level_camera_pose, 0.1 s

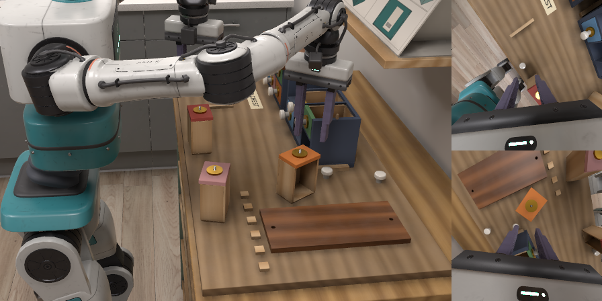R 193 586 1067, -1 100 0, -91 -1 42, 46. L -66 576 1268, 0 100 0, 96 0 -29, 46. Base. Camera 724, 1 51 86, 100 -2 0
R548647517499600500409499542046 L483644567500600500596500471046 B500500500

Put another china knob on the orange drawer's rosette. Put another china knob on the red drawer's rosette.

R555657518500600500402500520046 L483652570500600500599500486046
